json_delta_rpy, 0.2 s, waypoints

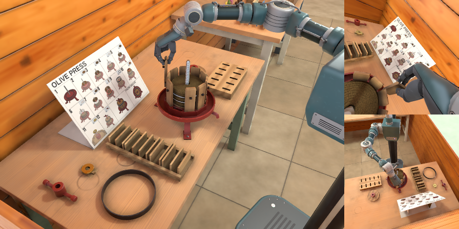R 684 139 232, 0 0 -100, 68 73 0, 6, tips 15 35 125, 24 56 125, 6 57 125, -10 43 56, -22 42 51. Base. Camera -67 821 838, 54 -52 -67, -69 -73 1

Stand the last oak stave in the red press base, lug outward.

{"arm": {"position": {"x": -8.5, "y": 29.6, "z": 0.5}, "rotation": {"roll": 0.1, "pitch": 0.1, "yaw": 9.5}, "grip": 0.00, "thumb": {"thumb_x": 2.0, "thumb_y": 15.2, "thumb_z": -5.1}, "index": {"index_x": -2.3, "index_y": -9.6, "index_z": -3.8}, "middle": {"middle_x": 0.1, "middle_y": -6.8, "middle_z": -3.3}, "ring": {"ring_x": -0.3, "ring_y": -0.5, "ring_z": -0.2}, "little": {"little_x": 0.4, "little_y": 0.0, "little_z": -0.1}}, "base": {"forward": 0.0, "left": -0.1, "turn_left": 0.0}}
